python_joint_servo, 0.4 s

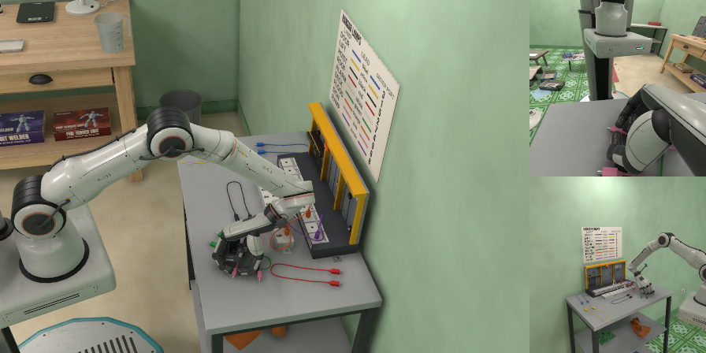R joints 12 56 77 -145 -114 78, 495 -156 797, -32 -36 -87, -75 66 0, 0, tips 25 51 153, 26 79 156, 9 62 99, -14 57 89, -30 57 80. Torso joints 510. Base. Camera 66 -1074 2033, 37 66 -65, 89 -45 4
arm.servo_j([0.214, 0.976, 1.341, -2.533, -1.983, 1.355])
arm.gripper.move(0.000)
arm.move_thumb(0.025, 0.051, 0.153)
arm.move_index(0.026, 0.079, 0.156)
arm.move_middle(0.009, 0.062, 0.099)
arm.move_ring(-0.014, 0.057, 0.089)
arm.move_little(-0.030, 0.057, 0.080)
torso.move(0.510)
base.move(0.000, 0.000, 0.000)

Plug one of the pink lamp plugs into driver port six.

arm.servo_j([0.240, 0.903, 1.380, -2.489, -1.973, 1.323])
arm.move_thumb(0.026, 0.061, 0.149)
arm.move_index(0.028, 0.069, 0.151)
arm.move_middle(0.009, 0.062, 0.092)
arm.move_ring(-0.014, 0.058, 0.082)
arm.move_little(-0.030, 0.058, 0.075)
